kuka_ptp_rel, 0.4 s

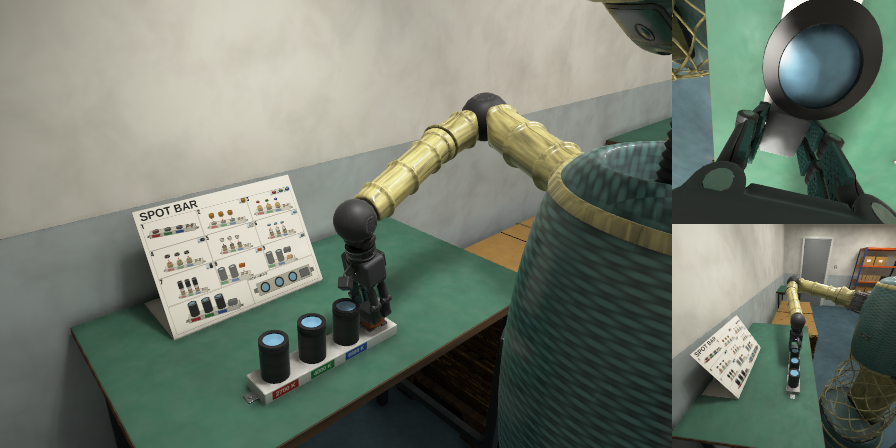R joints 104 51 65 132 -91 -87 10, 519 -206 876, -8 -22 -97, 94 -35 0, 45. Torso joints 618. Base. Camera 111 634 1496, 47 -78 -41, -86 -51 0

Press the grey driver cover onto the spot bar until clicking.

PTP_REL {A1 -1.00, A2 -0.40, A3 -1.07, A4 -0.31, A5 -1.53, A6 1.09, A7 0.35}
GRIP(35.4)
